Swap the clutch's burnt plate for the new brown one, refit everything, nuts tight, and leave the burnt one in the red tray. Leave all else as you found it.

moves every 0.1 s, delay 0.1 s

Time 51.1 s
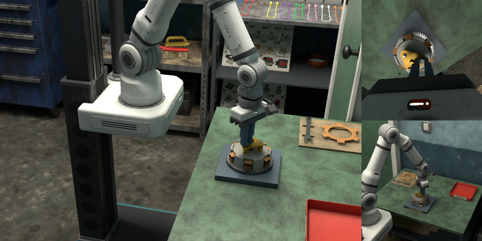C529 R550697565500600499423500436012e505566602

R500500500500500500500
hold
R500497500500507500500
R500492500500518500500
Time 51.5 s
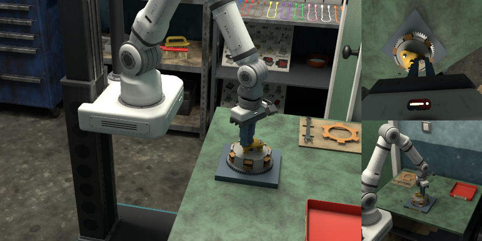C529 R550697565500600500423500436016e506567602

R500491500500533500500
R500494500500547500500
R500498500500556500500
R500499500500559500500
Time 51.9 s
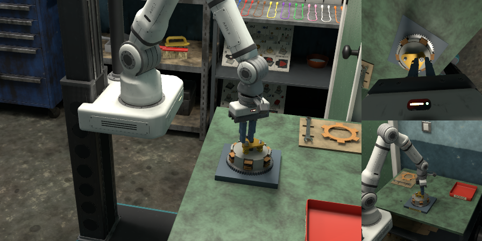C529 R550694565500600500403500474016e504565603

R500499500499559500500
R500500500499559501500
R500500500500560501500
R500500500500560500500
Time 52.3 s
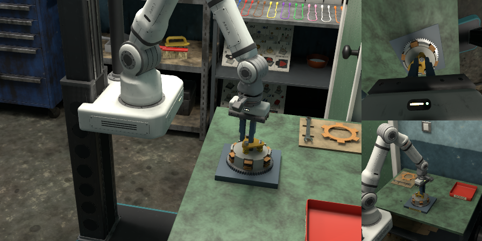C529 R550694565500600499416500554016e504565604

R500500500500560500500
R500500500500559500500
R500500500500559500500
R500500500500559500500
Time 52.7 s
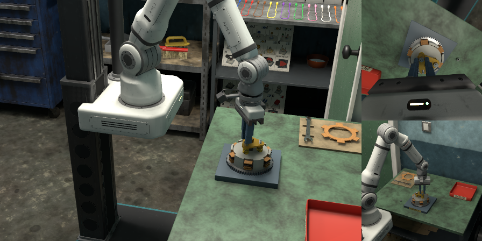C529 R550694565500600500484500599016e504565603

R500500500500560500500
R500500500500560500500
R500500500500560500500
R500500500500559501500
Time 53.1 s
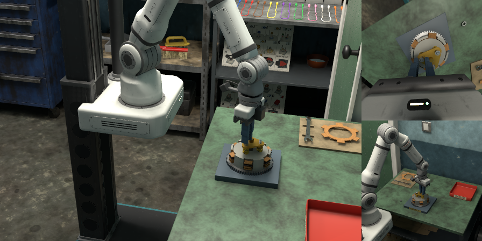C529 R550694565500600500563500578016e504565603

R500500500500559501500
R500500500499560500500
R500500500499560500500
R500500500500559500500
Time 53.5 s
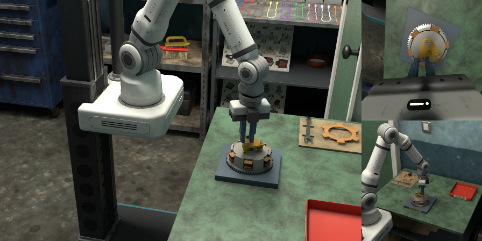C529 R550694565500600500600500505016e504565603

R500500500500559500500
R500500500500560500500
R500500500500559500500
R500500500500556500500
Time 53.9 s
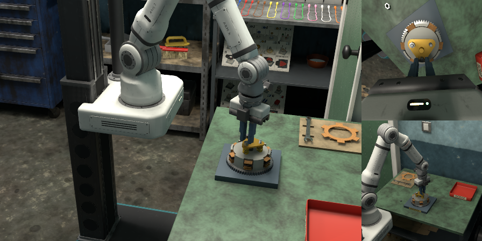C529 R550694565500600500570500429016e504565603

R500503500499544500500
R499507500499524500500
R499508500500508500500
R500505500
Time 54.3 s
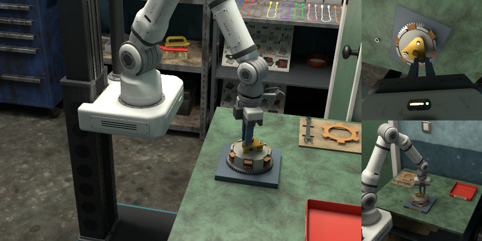C529 R550696565500600499517499402016e505566603

hold
hold
hold
R499500500500500500484
hold
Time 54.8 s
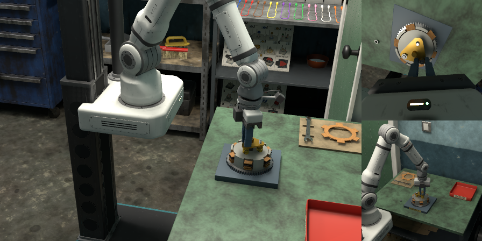C529 R550697565500600500516500401016e505567602

hold
hold
hold
hold
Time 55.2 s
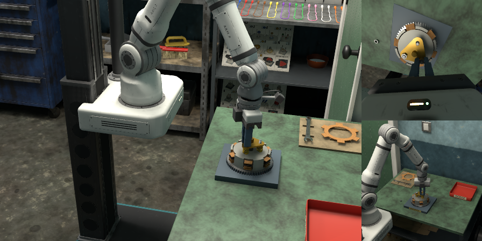C529 R550697565500600500516500401012e505567602

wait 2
R500500500500485500500
R500500500500469500500
R500500500500454500500
R500500500500446500500
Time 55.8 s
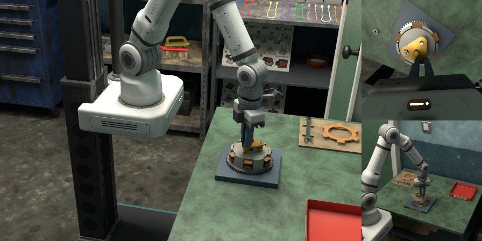C529 R550697565500600500543500410012e505567602

R500500500500441500500
R500500500500439500500
R500500500501439500500
R500500501501439500500
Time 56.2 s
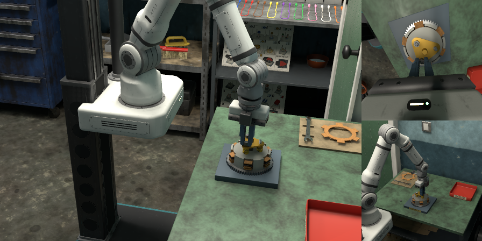C529 R550697565500600500596500471012e505566602

R500500501500440500500
R500500501500439500500
R500500501500439500500
R500500501501439500500
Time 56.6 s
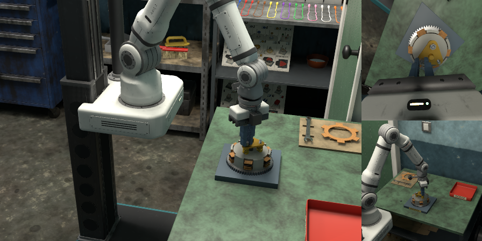C529 R550697565500600500584500553012e505566602

R500500500501440500500
R500500500501440500500
R499500500500439500500
R499500500500439500500
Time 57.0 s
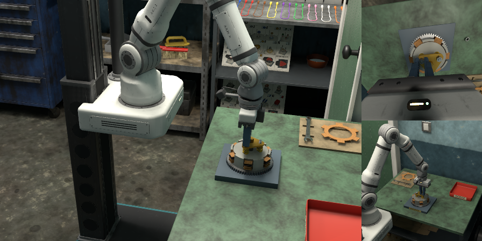C529 R550697565500600500515500599012e505567602

R499500500500439500500
R499500500500439500500
R499499500500439500500
R500499500501440500500
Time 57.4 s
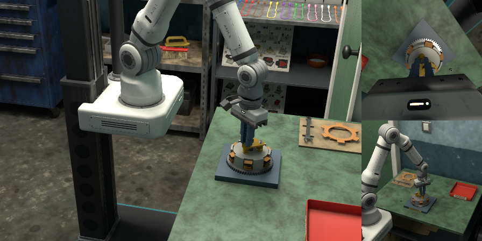C529 R550697565500600500435500576012e505566602

R500500500501440500500
R500500500500439500500
R500500500500439500500
R500500500500441500500
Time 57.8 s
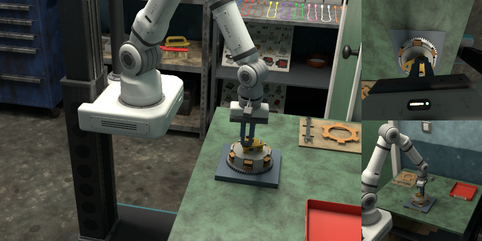C529 R550697565500600500400500501012e505567602

R500500500500449500500
R500500500501459500500
R500500500501476500500
hold
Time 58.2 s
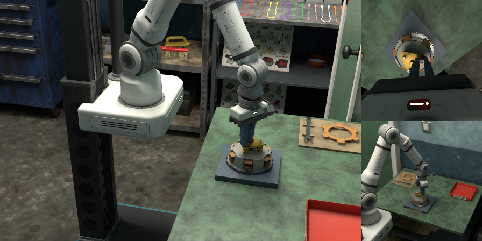C529 R550697565500600500421500439012e505566602

hold
R500500500500500500500
hold
R500500500500500500510
R500500500500500500504
hold
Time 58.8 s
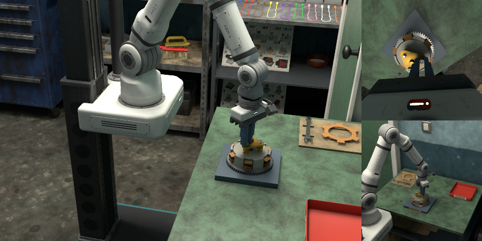C529 R550697565500600500423500436014e505567602

hold
hold
hold
R500499500500502499500
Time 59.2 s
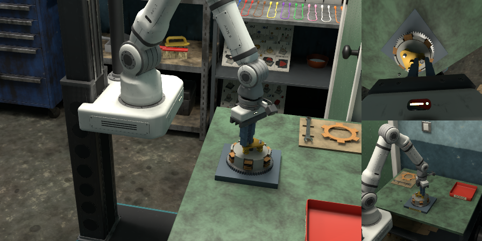C529 R550697565500600500423500436016e506567602

R500495500500513500500
R500491500500526500500
R500492500500541500500
R500496500500552500500
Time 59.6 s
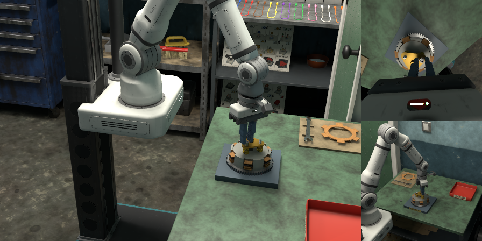C529 R550695565500600500410500457016e504566603

R500499500500557500500
R500500500499559500500
R500500500499559501500
R500500500500559501500
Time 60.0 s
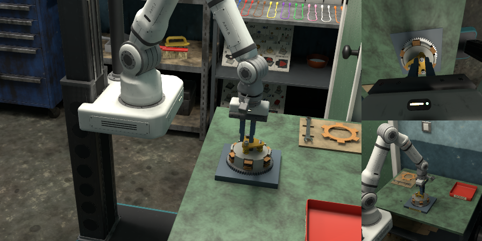C529 R550694565500600500407501536016e504565604

R500500500500559500500
R500500500500559500500
R500500500500559500500
R500500500500559500500
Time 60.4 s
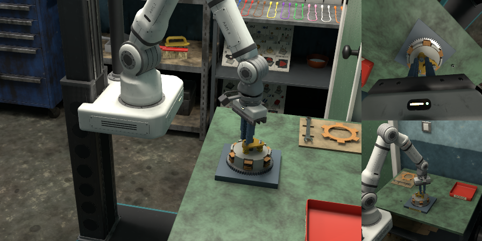C529 R550694565500600500463500593016e504565604

R500500500500559500500
R500500500500559500500
R500500500500560500500
R500500500500560500500
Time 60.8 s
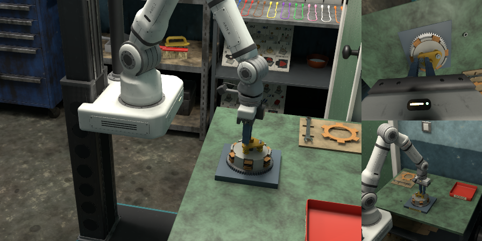C529 R550694565500600500544500590016e504565603

R499500500500559501500
R500500500500559501500
R500500500500559500500
R500500500499559500500
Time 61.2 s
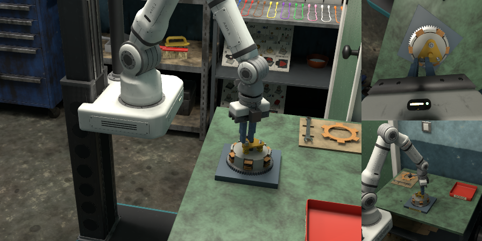C529 R550694565500600500596500527016e504566603

R499500500499559500500
R500500500500559500500
R500500500500559500500
R500500500500559500500
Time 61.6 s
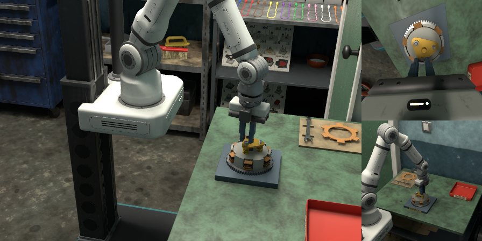C529 R550694565500600500585500447016e504565603

R500500500500558500500
R500500500500553500500
R500504500500535500500
R500508500500517500500
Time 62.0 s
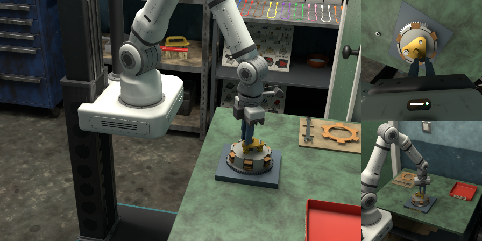C529 R550695565500600500524500403016e504566603

R500507500
hold
hold
hold
R500500500500500500484
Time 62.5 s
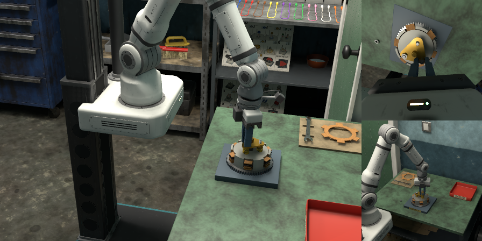C529 R550697565500600500516500401016e505566602

hold
hold
hold
hold
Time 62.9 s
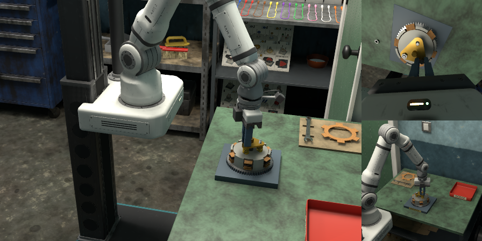C529 R550697565500600500516500401012e505566602

hold
R500499500500486500500
R500499500500471500500
R500499500500457500500
R500499500500449500500
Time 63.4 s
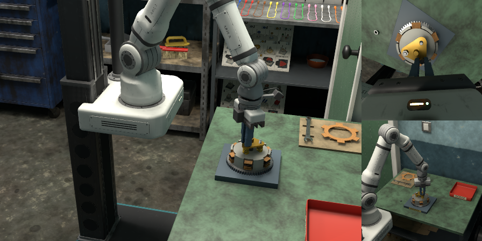C529 R550697565500600500541500409012e505566602

R500499500500444500500
R500499500500443500500
R500499500500442500500
R500499500500442500500
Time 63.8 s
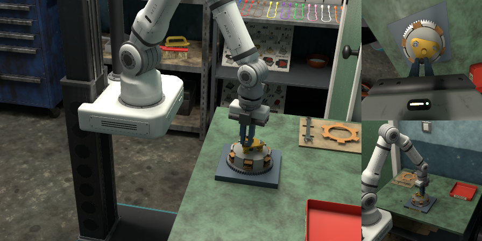C529 R550697565500600500594500465012e505566602

R500499500501442500500
R500499500501443500500
R500499500501443500500
R500499500500442500500
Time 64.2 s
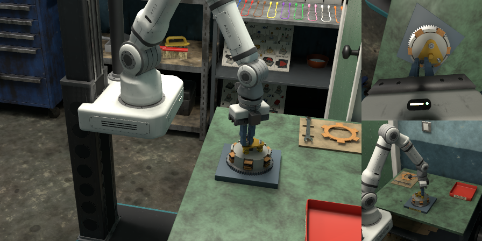C529 R550697565500600500590500544012e505566602

R500499500500442500500
R500499500501443500500
R500499500501443500500
R500499500500442499500
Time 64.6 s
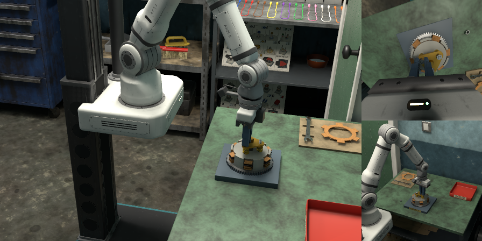C529 R550697565500600500530500595012e505566602

R500499500500442499500
R500499500500442500500
R500499500500443500500
R500499500501443500500
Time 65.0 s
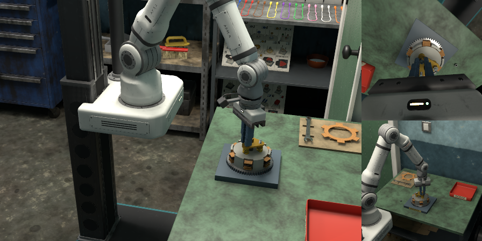C529 R550697565500600500451500587012e505566602

R500498500501442500500
R500498500500444500500
R500497500500454500500
R500497501500466500500
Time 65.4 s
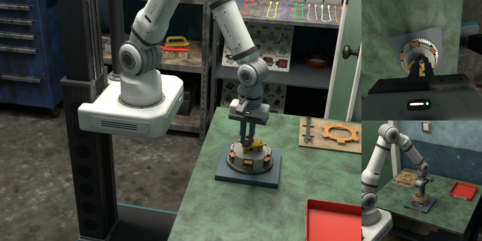C529 R550696565500600500404500527012e505566603

R500497500500481500500
R499499500500492500500
hold
hold
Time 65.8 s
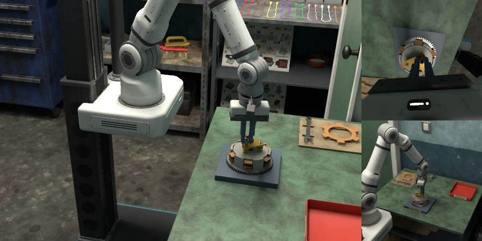C529 R550695565500600500400500503012e505566603

R501492501500504500500
R504485505500510500500
R515486520500523500500
R527492536500535500500
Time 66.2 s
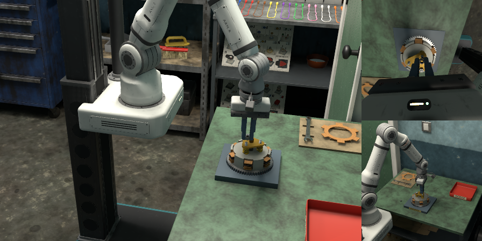C529 R551692566500600500401500513012e503565605

R536498547500542500500
R539499550500544500500
R539502552500546500500
R538507550500548500500
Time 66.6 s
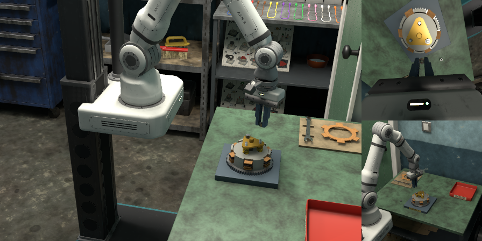C529 R566690585500600499424500566012e508565613

R531524541500552499500
R521542528500554499500
R510556514501551499500
R503558505501544499500
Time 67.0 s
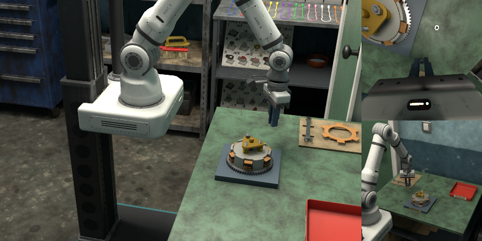C529 R577702600500600499487501599012e520570618

R499547500500533500500
R499531499500521500500
R500518500500510500500
R499511500
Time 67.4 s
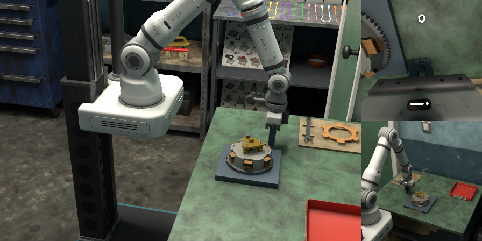C529 R578720601500600500528500596012e533581614

hold
hold
hold
R500500500500500500510
R500500500500500500508
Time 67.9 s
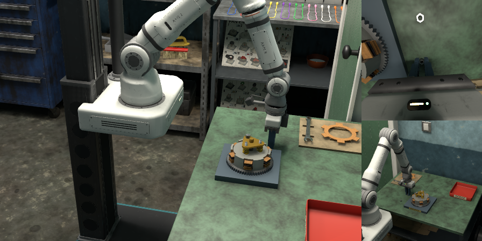C529 R577721601500600500529500596012e534582614

hold
hold
hold
hold
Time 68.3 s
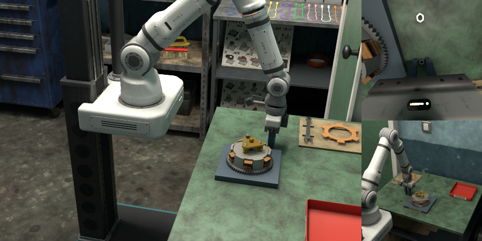C529 R577721601500600500529500596020e534582614

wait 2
R500490500500503500496
R500478499500509500500
R500460499499525500500
R499448499499540500500
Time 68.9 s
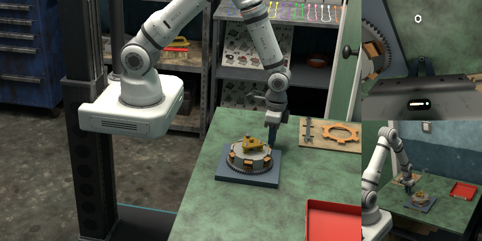C529 R577716600500600500537500593016e532580615

R494443494500552500500
R486449486500557500500
R473465474500558500500
R463482464500557500500
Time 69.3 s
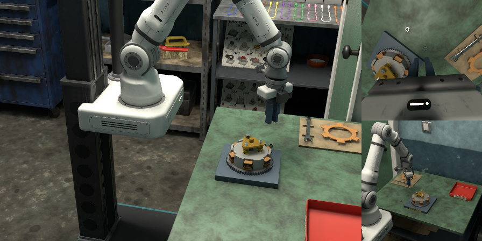C529 R574694597500600500590500544016e517568617

R457493458500554500500
R459498458500549500500
R467500468500538501500
R478500479499525501500
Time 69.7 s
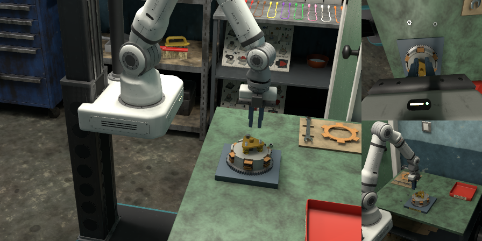C529 R557691580501600500596499472016e505563612

R489500489499512501500
hold
hold
R501501500500500500500
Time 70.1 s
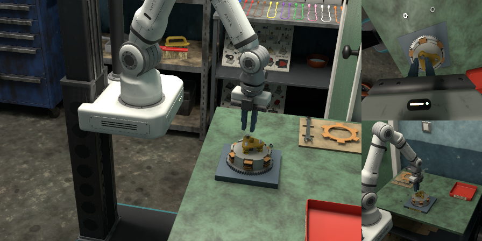C529 R553691576500600500590500457016e503563610

hold
R500501500
R500506501
R500511501
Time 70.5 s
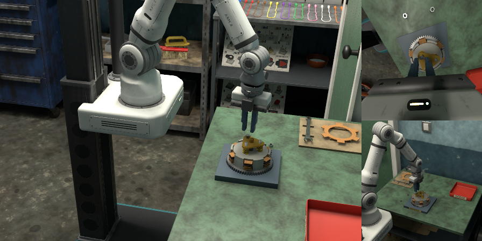C529 R553692576500600500590500457016e503563610

R500514500
R500513500500501500500
R500509500500509500500
R500504500500518500500
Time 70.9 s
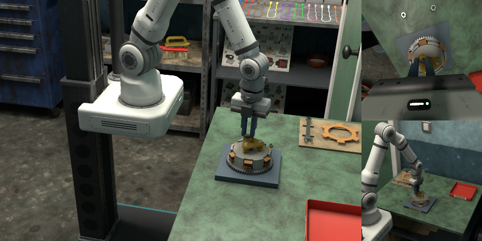C529 R553697577500600500590500456016e506565608

R500500500500521500500
R500499500500519500500
R500499500500512500500
hold
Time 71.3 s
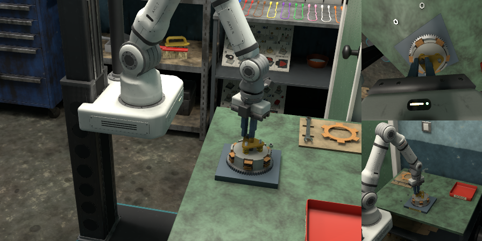C529 R553698577500600500574500433016e507565607

R500500500
hold
R500500500499499500484
hold
R500500500500500500500
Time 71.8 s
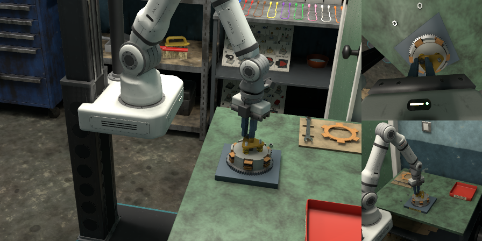C529 R553698577500600500573500432015e507565608

hold
hold
hold
R500500500500486500500
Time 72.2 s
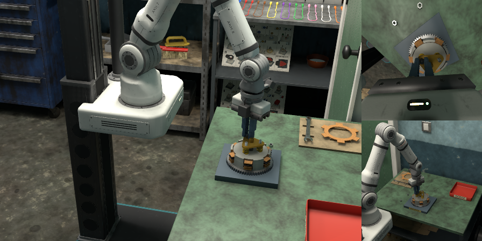C529 R553698576500600500574500432012e507565608

R500500500500471500500
R500500500500456500500
R500500500501447500500
R500500500501443500500
